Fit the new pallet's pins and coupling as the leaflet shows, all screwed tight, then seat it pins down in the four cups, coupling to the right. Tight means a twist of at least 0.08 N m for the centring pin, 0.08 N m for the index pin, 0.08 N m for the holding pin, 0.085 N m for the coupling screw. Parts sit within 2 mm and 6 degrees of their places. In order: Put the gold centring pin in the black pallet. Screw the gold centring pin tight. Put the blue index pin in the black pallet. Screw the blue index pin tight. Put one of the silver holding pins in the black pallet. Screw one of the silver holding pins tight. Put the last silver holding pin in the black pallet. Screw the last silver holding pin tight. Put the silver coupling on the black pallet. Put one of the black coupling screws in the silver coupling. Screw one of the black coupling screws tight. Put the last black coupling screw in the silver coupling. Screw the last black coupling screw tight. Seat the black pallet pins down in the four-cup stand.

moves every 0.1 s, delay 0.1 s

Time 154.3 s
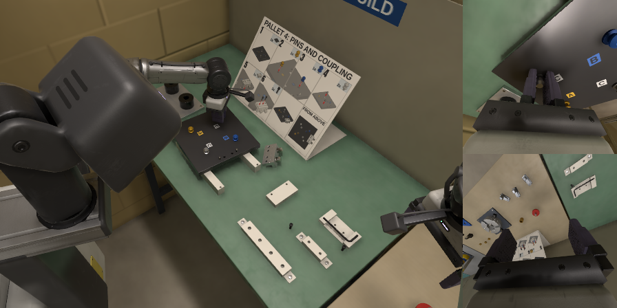C550 R578630306500600500473500596094e539599236 L488701455500600500472500404015e413638430

L500500500500524500500
L500500500500544500500
L500500500500553500500
L500500500500555500500
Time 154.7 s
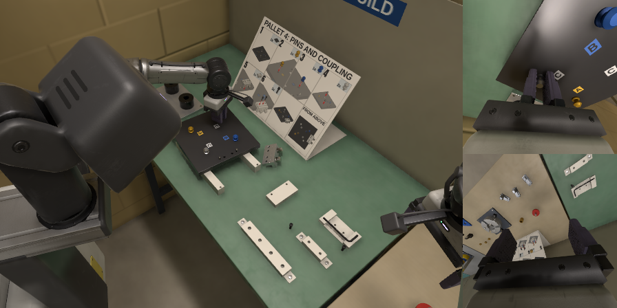C550 R578630306500600500473500596094e539599236 L488701455500600500441500419015e413638430

L500500500500556500500
L500500500500556500500
L500500500500556500500
L500500500500556500500e500498500
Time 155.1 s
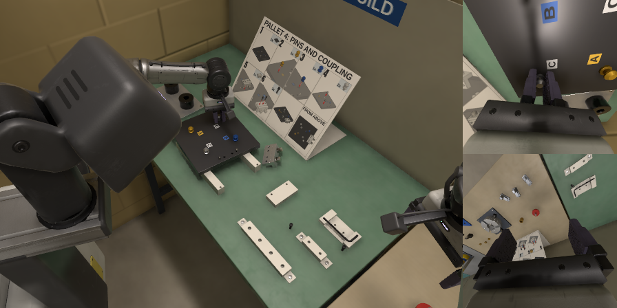C550 R578630306500600500473500596094e539599236 L488701455500600500401500489015e412638430

L500500500500555500500
L500500500499555500500
L500500500499556500500
L500500500500556500500
